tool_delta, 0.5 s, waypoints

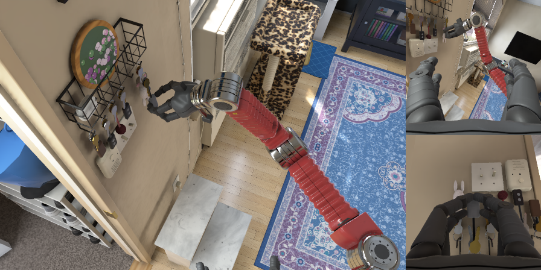R -116 774 549, -73 62 29, -37 0 -93, 0, tips 18 -6 146, 18 7 145, -18 20 147, -18 -21 147. L 75 727 114, -1 7 100, 96 -29 3, 126, tips 18 74 147, 18 -74 147, -18 -74 147, -18 74 147. Camera 2138, 0 86 50, 100 -1 0

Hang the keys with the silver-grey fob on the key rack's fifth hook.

R486501513500520499500t500501500i500497499m500495498r500505499 L500500500
